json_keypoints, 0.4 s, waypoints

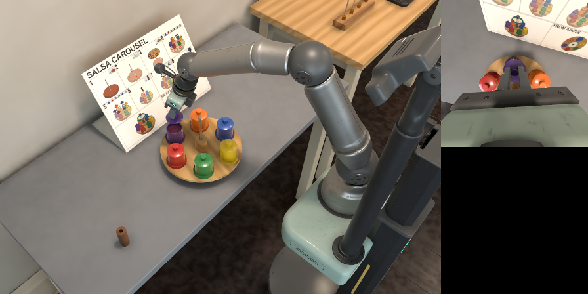R 580 189 167, 30 11 -95, 34 -94 0, 17. Base. Camera -180 816 1203, 42 -47 -78, -74 -67 0
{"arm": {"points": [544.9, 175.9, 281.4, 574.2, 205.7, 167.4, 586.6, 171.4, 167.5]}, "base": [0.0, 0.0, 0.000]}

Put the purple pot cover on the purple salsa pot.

{"arm": {"points": [544.9, 181.4, 269.2, 576.9, 204.2, 155.4, 583.9, 184.9, 155.3]}, "base": [0.0, -0.1, 0.000]}
